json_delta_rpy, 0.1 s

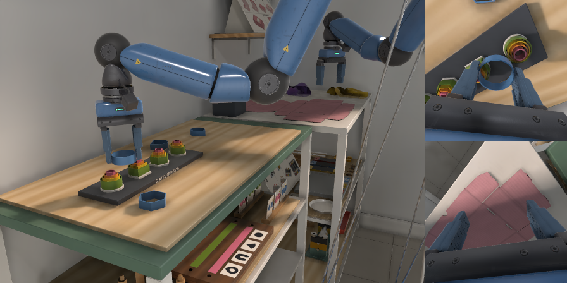R 591 -276 152, 0 0 -100, 0 100 0, 94. L 289 620 85, 0 0 -100, 15 99 0, 54. Base. Camera -490 789 335, 86 -43 -28, -45 -89 -2

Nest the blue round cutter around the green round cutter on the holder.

{"left": {"position": {"x": -6.2, "y": 8.3, "z": -1.1}, "rotation": {"roll": -0.3, "pitch": -0.3, "yaw": 1.6}, "grip": 0.52}}
